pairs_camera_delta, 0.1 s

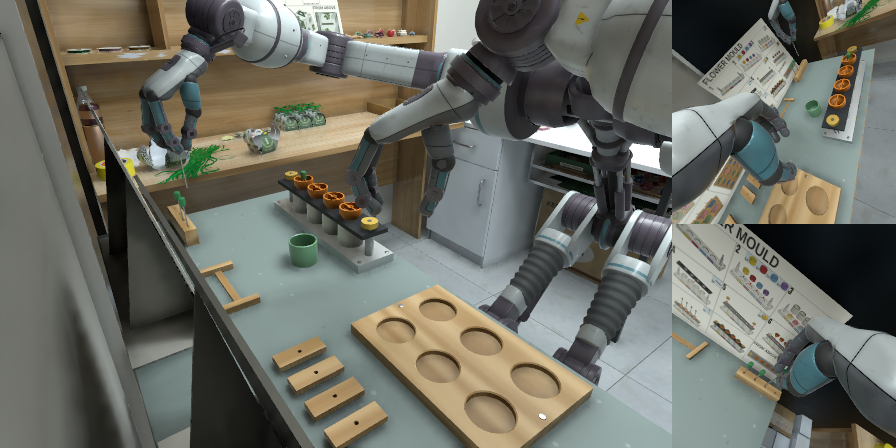R -307 -160 819, 1 89 45, -79 28 -54, 0, tips 22 47 153, 33 65 154, 9 70 154. L 90 -32 576, 1 89 45, 98 9 -19, 49, tips 21 -23 153, 34 -93 154, 9 -93 154. Camera 408, -2 -89 -45

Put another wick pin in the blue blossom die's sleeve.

R: position x=+50 y=-20 z=-8 rotation rx=+0.6 ry=-3.5 rz=-1.8 thumb thumb_x=+0 thumb_y=+6 thumb_z=-2 index index_x=-1 index_y=-4 index_z=-1 middle middle_x=+0 middle_y=-5 middle_z=-2 | L: position x=+0 y=+0 z=+0 grip=-1 thumb thumb_x=+0 thumb_y=+0 thumb_z=+0 index index_x=+0 index_y=+0 index_z=+0 middle middle_x=+0 middle_y=+0 middle_z=+0
